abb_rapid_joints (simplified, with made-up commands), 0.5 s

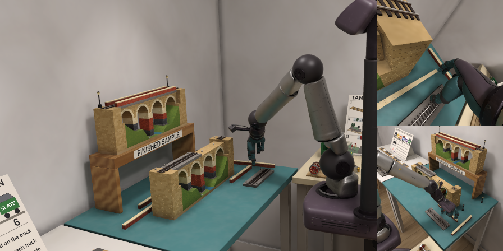R joints -30 17 -54 119 -28 26 68, 441 -200 59, 0 0 -100, 42 -91 0, 71, tips 15 4 125, 23 90 126, 6 90 125, -10 40 66, -22 39 59. Torso joints 530. Camera -161 1477 643, 46 -86 -23, -88 -46 -6
MoveAbsJ [-29.8,16.9,-54.1,118.9,-27.8,26.4,67.9], v10, fine, tool0;
g_MoveTo 71.0;
Set_thumb [14.8,3.8,124.5];
Set_index [23.4,89.7,125.5];
Set_middle [6.1,89.9,125.1];
Set_ring [-9.8,40.1,66.0];
Set_little [-21.6,39.2,59.4];
Set_torso [530.3];

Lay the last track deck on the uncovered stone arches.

MoveAbsJ [-5.6,4.6,-37.6,127.1,-14.1,12.8,23.2], v200, fine, tool0;
g_MoveTo 70.9;
Set_thumb [15.0,3.8,124.7];
Set_index [23.4,89.9,125.5];
Set_middle [6.1,90.1,125.1];
Set_ring [-9.8,40.1,66.1];
Set_little [-21.4,39.2,59.5];
